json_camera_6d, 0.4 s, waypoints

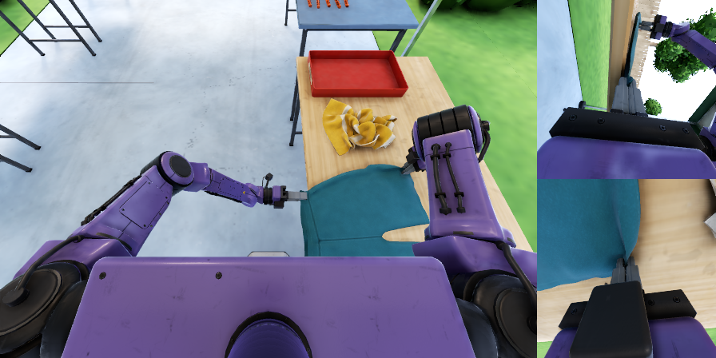R 555 -36 809, 1 43 90, 0 -90 43, 6. L 134 68 770, 100 3 7, 7 -40 -91, 4. Base. Head 0 64. Camera 731, 0 -44 -90
{"right": {"position": [0.555, -0.036, 0.809], "rotation": [-1.000, 0.003, 0.005, -0.001, -0.901, 0.434], "gripper": 0.006}, "left": {"position": [0.134, 0.068, 0.770], "rotation": [0.003, -0.915, 0.404, 0.073, -0.402, -0.913], "gripper": 0.004}, "base": [0.000, 0.000, 0.000], "head": [-0.001, 1.120]}

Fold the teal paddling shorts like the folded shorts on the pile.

{"right": {"position": [0.555, -0.051, 0.767], "rotation": [-1.000, 0.000, 0.001, 0.000, -0.905, 0.425], "gripper": 0.001}, "left": {"position": [0.136, 0.059, 0.743], "rotation": [0.007, -0.955, 0.295, 0.031, -0.295, -0.955], "gripper": 0.000}, "base": [0.000, 0.000, 0.000], "head": [0.000, 1.118]}
